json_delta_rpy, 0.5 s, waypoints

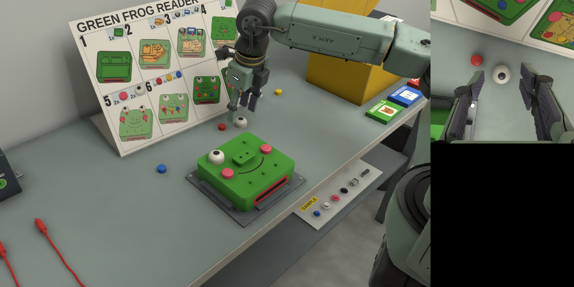R 749 -119 47, 19 -2 -98, 28 -96 8, 54. Camera 162 342 555, 64 -42 -64, -56 -83 -1

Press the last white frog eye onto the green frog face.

{"arm": {"position": {"x": -1.1, "y": -1.6, "z": -24.0}, "rotation": {"roll": 1.3, "pitch": 10.9, "yaw": 0.2}, "grip": 0.36}}
